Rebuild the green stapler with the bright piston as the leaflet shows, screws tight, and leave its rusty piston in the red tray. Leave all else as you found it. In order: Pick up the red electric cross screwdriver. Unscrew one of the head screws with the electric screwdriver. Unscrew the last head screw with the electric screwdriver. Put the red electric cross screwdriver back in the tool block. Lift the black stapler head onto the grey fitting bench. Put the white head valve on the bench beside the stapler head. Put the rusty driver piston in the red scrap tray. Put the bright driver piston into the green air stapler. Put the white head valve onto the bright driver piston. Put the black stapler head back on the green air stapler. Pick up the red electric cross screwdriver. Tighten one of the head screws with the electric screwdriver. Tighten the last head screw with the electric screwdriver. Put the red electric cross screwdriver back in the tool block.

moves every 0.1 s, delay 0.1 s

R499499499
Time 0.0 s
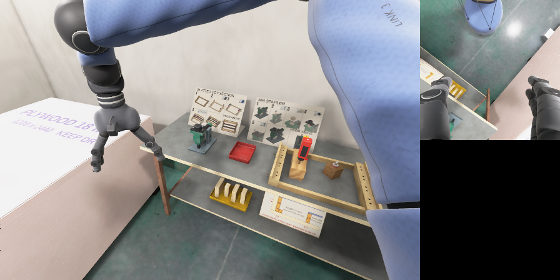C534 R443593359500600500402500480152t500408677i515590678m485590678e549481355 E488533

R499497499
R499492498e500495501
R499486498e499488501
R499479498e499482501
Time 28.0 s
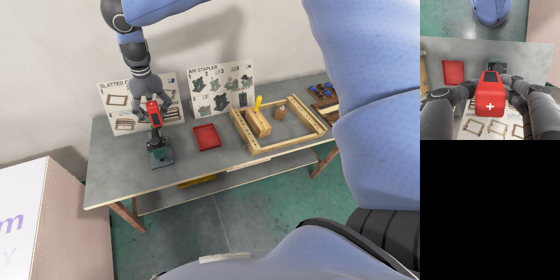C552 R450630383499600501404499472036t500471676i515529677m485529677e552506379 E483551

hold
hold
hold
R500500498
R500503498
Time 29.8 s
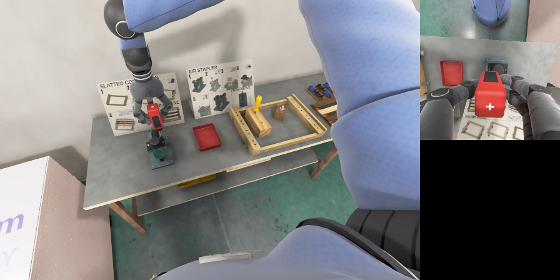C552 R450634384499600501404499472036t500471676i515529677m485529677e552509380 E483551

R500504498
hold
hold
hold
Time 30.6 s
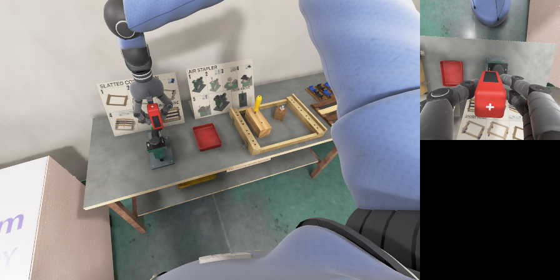C552 R450633384499600501404499472036t500471676i515529677m485529677e552509380 E483551

hold
hold
R500504498
hold
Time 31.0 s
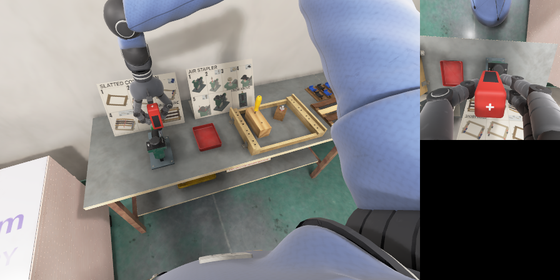C552 R450633384499600501404499472036t500471676i515529677m485529677e552509380 E483551

hold
hold
hold
hold
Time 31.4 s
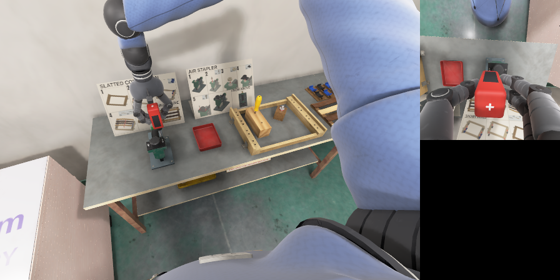C552 R450633384499600501404499472036t500471676i515529677m485529677e552509380 E483551

hold
hold
R500504499
hold
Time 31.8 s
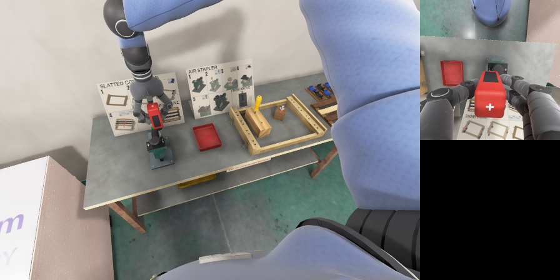C552 R450633384499600501404499472036t500471676i515529677m485529677e552509380 E483551

hold
hold
hold
hold
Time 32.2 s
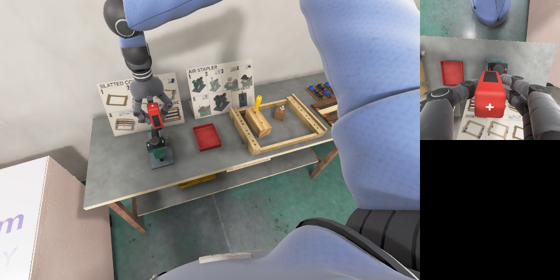C552 R450633384499600501404499472036t500471676i515529677m485529677e552509380 E483551

R499504498
hold
hold
hold
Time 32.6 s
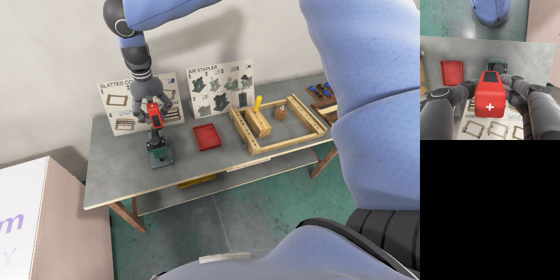C552 R450633384499600501404499472036t500471676i515529677m485529677e552509380 E483551

hold
hold
R500498498
R501491499
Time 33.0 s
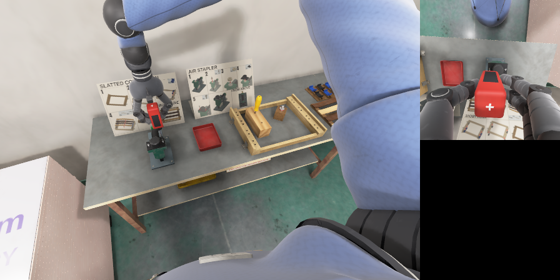C552 R450632384499600501404499472036t500470676i515529677m485529677e552508380 E483551

R507487501
R514486503
R523492505500499499500
R527500506e522500500
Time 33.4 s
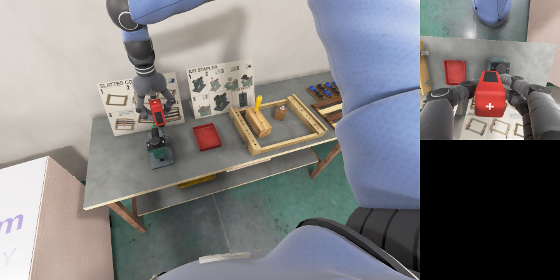C552 R454629385499600501404499471036t500470676i515529677m485529677e556506379 E483551

R520512505e515507502
R509523502e505516505
R502536500e497525508
R499544500e494530509
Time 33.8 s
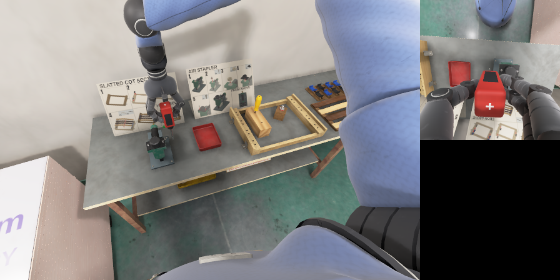C552 R461636387500600501404500471036t500470676i515529677m485529677e562509380 E483551

R499547498e493532509
R500545498e493532508
R499537497e493526506
R497527497
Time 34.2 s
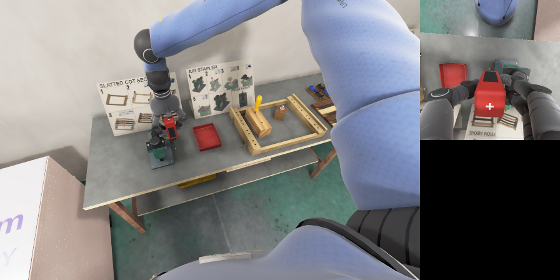C552 R462656387500600501404500471036t500470676i515529677m485529677e559521383 E483551

R492514496
R489503495
R490498495
R493498496
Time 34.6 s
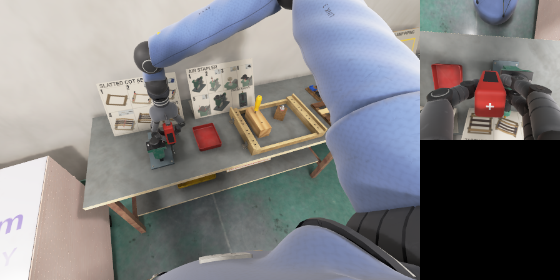C552 R459662386500600501404500471036t500470676i515529677m485528677e555526384 E483551

hold
hold
Ri500480494m500479493
hold
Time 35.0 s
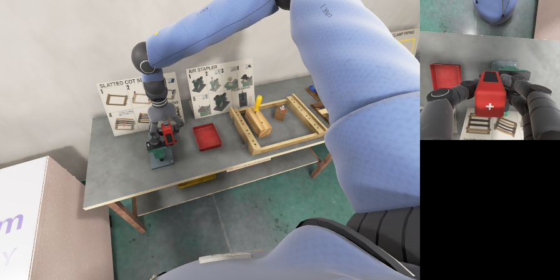C552 R458662385500600501404500471036t500470676i515529677m485529677e554527385 E483551

R500496499
R503490500
R506481501
R505466500e510480496
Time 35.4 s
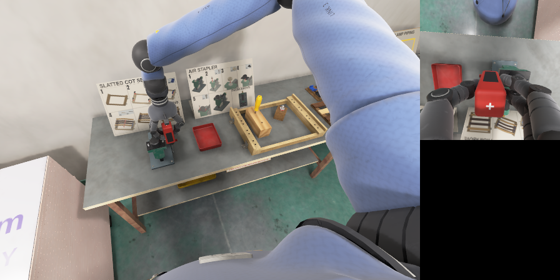C552 R459660386500600501404500471036t500470676i515529677m485529677e555526384 E483551

R502453500e510472494
R500444499e509468492
R499443498e508469491
R499443499e507469490
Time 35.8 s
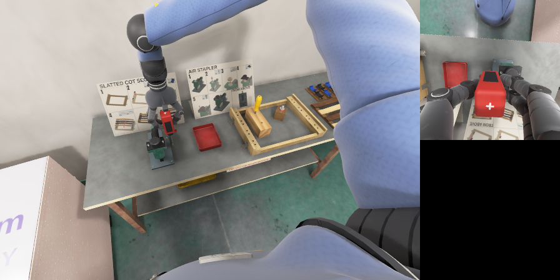C552 R460641386499600501404500471036t500470676i515529677m485529677e559515382 E483551

R503448501e509471490
R515460506e519478491
R528473511e530487493
R541486516e539494494
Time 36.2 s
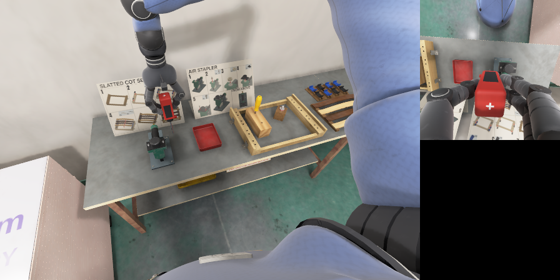C552 R464622388500600501404500471036t500470676i515529677m485529677e565502378 E483551

R549493519
R552498521
R552498520e545504492
R551497519e543503490
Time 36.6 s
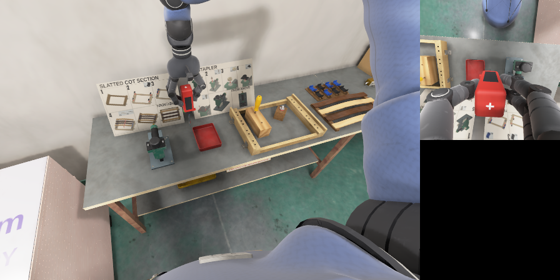C552 R485621396499600501404499471036t500470676i515529677m485529677e584502375 E483551

R550497519e542503489
R551497520e541506489
R552498520e540506488
R552498520e538507487
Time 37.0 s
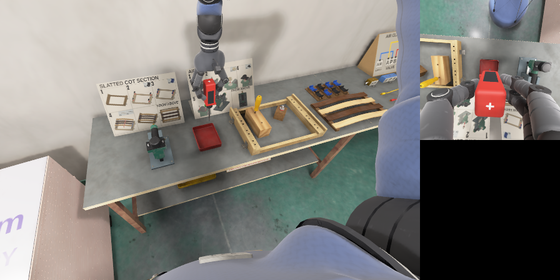C552 R507620405499600501404499471036t500470676i515529677m485529677e603503370 E483551

R551497520e536506486
R551497520e533506486
R552497520e533506485
R551497520e532508485
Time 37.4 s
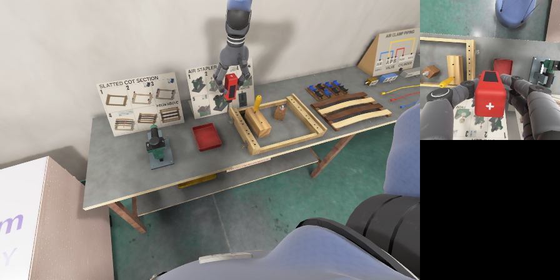C552 R529621414499600500404499471036t500470676i515529677m485529677e619505363 E483551

R551497520e528508486
R551498520e526509487
R552497520e524508487
R551497520e522507487
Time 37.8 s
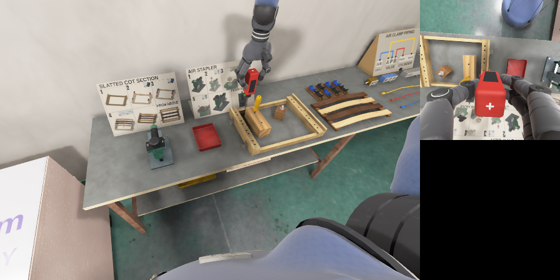C552 R552621423499600500404499471036t500470676i515529677m485529677e632508356 E483551

R550498520e519507489
R548504519e517510491
R544512517e514513494
R530527511e507518501
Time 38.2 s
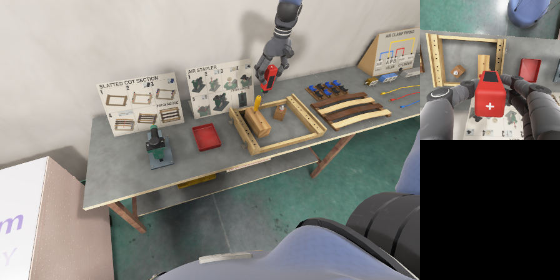C552 R573622432499600500404499471036t500470676i515529677m485529677e641511351 E483551

R515538505e502520506
R504543500e498521509
R499539499e498520508
R498528498e497515507
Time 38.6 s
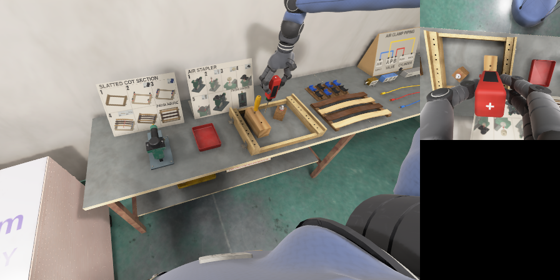C552 R580639434500600500404500471036t500470676i515529677m485529677e643518351 E483551

R498517498
R498509498
R499505498e500511503
R499501498e501510502
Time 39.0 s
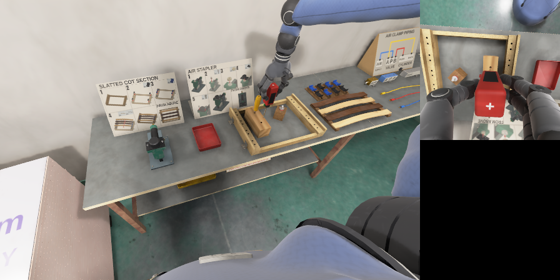C552 R580647434500600501404500471036t500470676i515529677m485529677e642522353 E483551

hold
hold
hold
hold
hold
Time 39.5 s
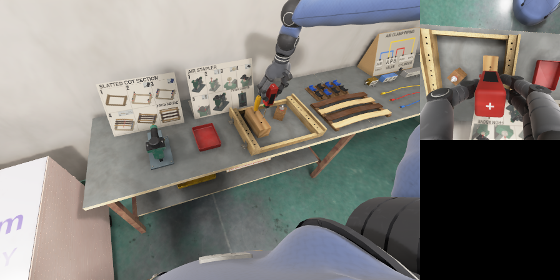C552 R580648434500600501404500471036t500470676i515529677m485529677e643524353 E483551

hold
R499496499
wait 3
R498505498
R497514499
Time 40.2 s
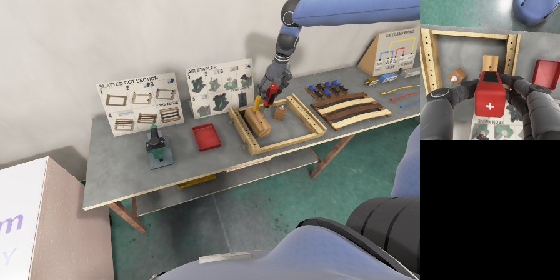C552 R579647434500600501404500471036t500470676i515529677m485529677e643524353 E483551

R497527499
R498535499e498529508
R499535499e497529508
R500531498e496523507
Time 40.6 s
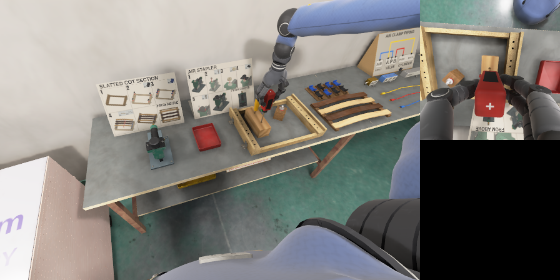C552 R579658435500600500404500471036t500470676i515529677m485529677e642530356 E483551

R499521498
R499513497
R499506498
R499503498
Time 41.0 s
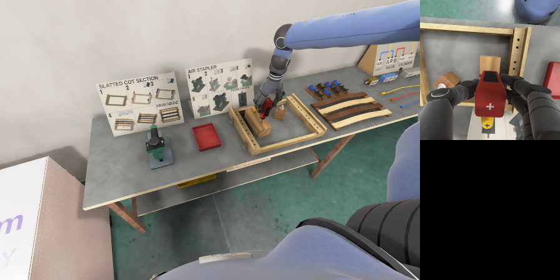C552 R579670434500600500404500471036t500470676i515529677m485529677e641537357 E483551

R499501498
hold
hold
R499498499t500520494i500485496m500484495
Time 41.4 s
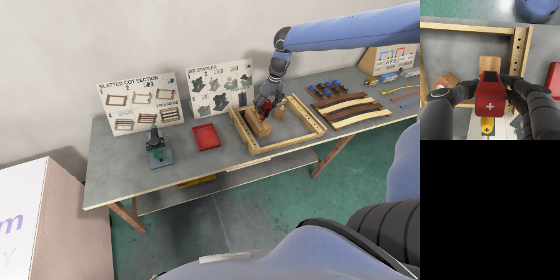C552 R579671434500600501404500471036t500470676i515529677m485529677e641537358 E483551

R499497499t500507499i500495499m500494499
Rt500499500i500501500m500501500
R499496499t500498500i500502500m500502500
R500490498t500497500i500503500m500503500
R500481498t500497500i500504500m500504500
R500467498t500492500i500508500m500508500
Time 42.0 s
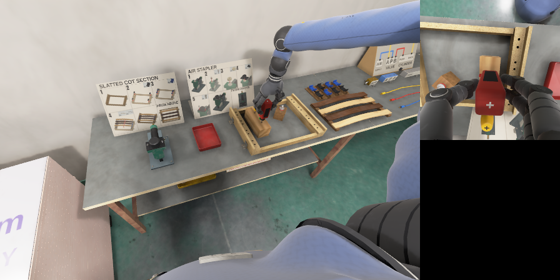C552 R579670434500600501404500471042t500467677i515531678m485531678e641537357 E483551

R498456499e500483497
R493455497e498481498
R485461494499499499500t500499500e495485501
R472472488499496499500e489488506
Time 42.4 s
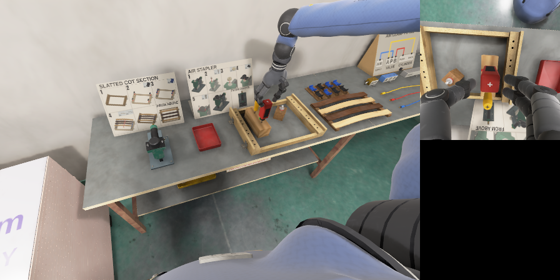C552 R578654434499600501404500471057t500460677i515539678m485539678e643530355 E483551

R459482483499493500500e484490510
R451490480500490500500e480493513
R448496479500487500500e476496516
R448498478499484500500e474497517
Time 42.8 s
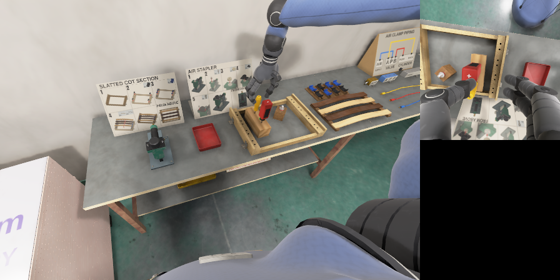C552 R563646429500600501408500462057t500460677i515539678m485539678e638525358 E483551

R449498478499483500500e472496517
R449498479500482500500e472495516
R450499479500481500500e470495516
R450499479499481500500
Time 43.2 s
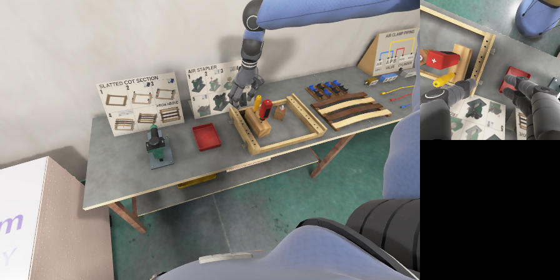C552 R541646420500600501420501440057t500460677i515539678m485539678e626522365 E483551

R449498478499481500500
R449498479500481501500e466497515
R449499479500481501500e465496514
R449499478500482500500e462497514
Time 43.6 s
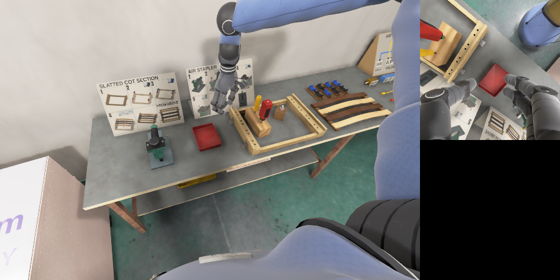C552 R520646412501600500440501420057t500460677i515539678m485539678e611520372 E483551

R449499479500482500500e461498513
R449498479500481501500e459499512
R450498479499481501500e459497510
R450498479499482500500
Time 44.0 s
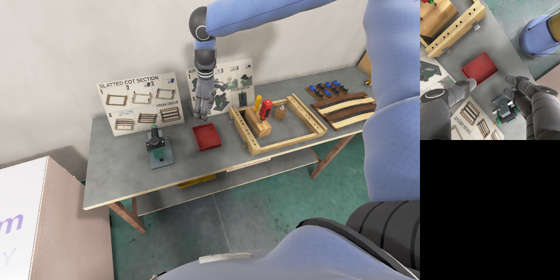C552 R498646404500600501464501407057t500460677i515539678m485539678e594517377 E483551

R450499479500481500500
R449499479500481500500
R449499479500482501500e455498505
R449499479500482501500
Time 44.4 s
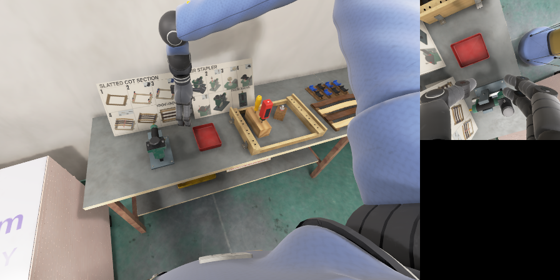C552 R477646396501600500491500400057t500460677i515539678m485539678e574516381 E483551

R450500478500482500500
R450504478500484500500
R452510480500486501500e453507500
R458521483500490501500
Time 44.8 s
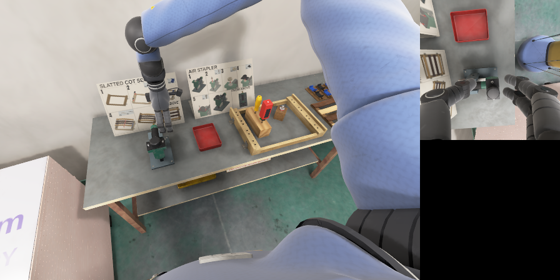C552 R456647387501600500517500401057t500460677i515539678m485539678e553515382 E483551

R466531486501493501500
R480536491
R492534495500498500500
R499526498
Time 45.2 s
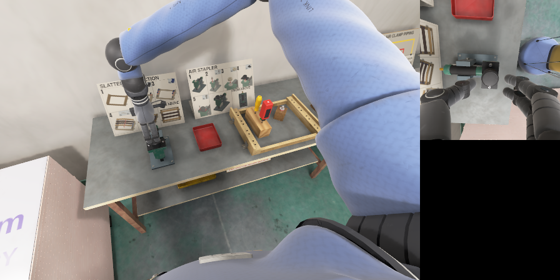C552 R442659382501600500528500404057t500460677i515539678m485539678e538523383 E483551

R500517498
R500510499
R499505499
R499502498
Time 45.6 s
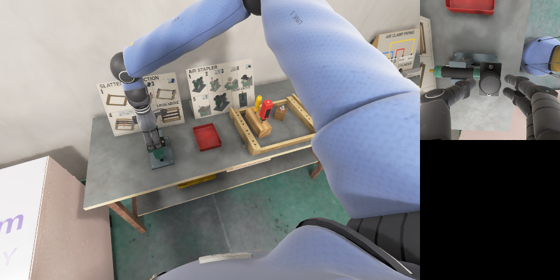C552 R441668382501600499529499404057t500460677i515539678m485539678e535530383 E483551

hold
hold
R500499499
hold
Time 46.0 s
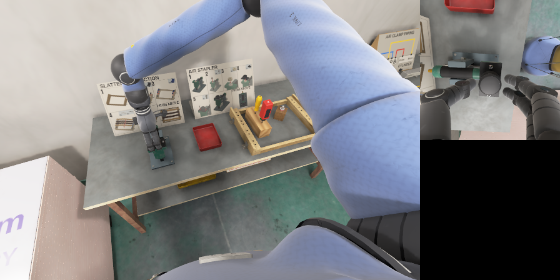C552 R441669382501600500529500404057t500460677i515539678m485539678e535530384 E483551

hold
R499500499
R500500499
hold
hold
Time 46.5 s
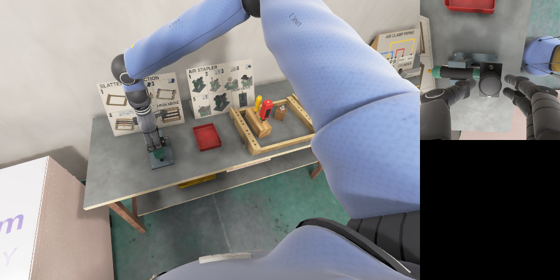C552 R441669382501600500529499404057t500460677i515539678m485539678e535530384 E483551

R499499499
hold
R499500499t500509500i500492500m500492500
R500501499t500503499i500498500m500498500
R500501499t500512497i500491498m500491498
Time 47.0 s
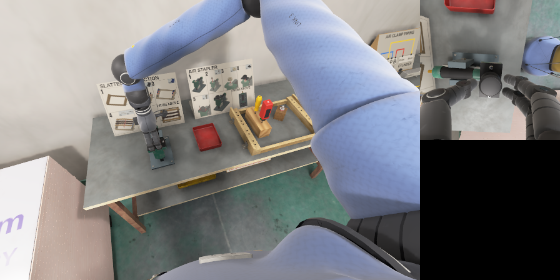C552 R441670382501600500529499404049t500464677i515536678m485536678e535531384 E483551

R500500499501501501500t500505500i500495500m500495500e501500500
Rt500499501
R500499498500500500500t500502500i500499500m500499500
Rt500514496i500492498m500491498
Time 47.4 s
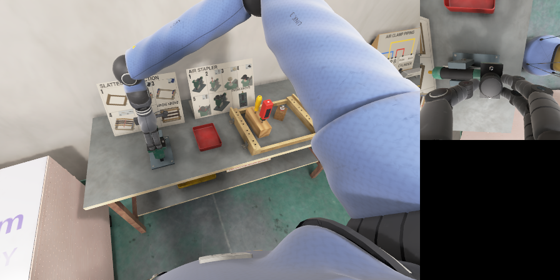C552 R442670382500600500528500404043t500467677i515531678m485532678e536530384 E483551

Rt500524492i500485496m500485496
R499499499t500524491i500485495m500484495
Rt500523492i500484496m500483495
Rt500521493i500485496
